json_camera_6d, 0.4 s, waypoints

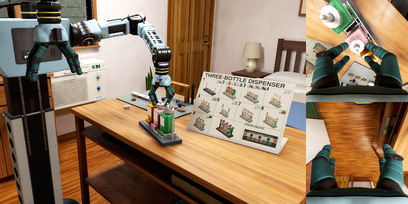R -276 -83 790, -1 95 31, 74 -20 64, 112, tips 19 -66 131, 19 66 131, -19 66 131, -19 -66 131. L 40 1 1302, 0 95 31, -96 -8 26, 39, tips 19 28 131, 19 -27 131, -19 -27 131, -19 27 131. Base. Camera 548, 1 -95 -31
{"right": {"position": [-0.276, -0.083, 0.790], "rotation": [-0.671, -0.232, 0.704, 0.741, -0.200, 0.641], "gripper": 0.112, "thumb": [0.019, -0.066, 0.131], "index": [0.019, 0.066, 0.131], "middle": [-0.019, 0.066, 0.131], "ring": [-0.019, -0.066, 0.131]}, "left": {"position": [0.040, 0.001, 1.302], "rotation": [-0.273, 0.297, -0.915, -0.962, -0.083, 0.260], "gripper": 0.039, "thumb": [0.019, 0.028, 0.131], "index": [0.019, -0.027, 0.131], "middle": [-0.019, -0.027, 0.131], "ring": [-0.019, 0.027, 0.131]}, "base": [0.000, 0.000, 0.000]}

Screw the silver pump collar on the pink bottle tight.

{"right": {"position": [-0.276, -0.083, 0.789], "rotation": [-0.671, -0.233, 0.704, 0.741, -0.199, 0.641], "gripper": 0.112, "thumb": [0.019, -0.066, 0.131], "index": [0.019, 0.066, 0.131], "middle": [-0.019, 0.066, 0.131], "ring": [-0.019, -0.066, 0.131]}, "left": {"position": [0.023, 0.002, 1.299], "rotation": [0.645, 0.239, -0.726, -0.764, 0.195, -0.615], "gripper": 0.039, "thumb": [0.019, 0.028, 0.131], "index": [0.019, -0.028, 0.131], "middle": [-0.019, -0.027, 0.131], "ring": [-0.019, 0.027, 0.132]}, "base": [0.000, 0.000, 0.000]}
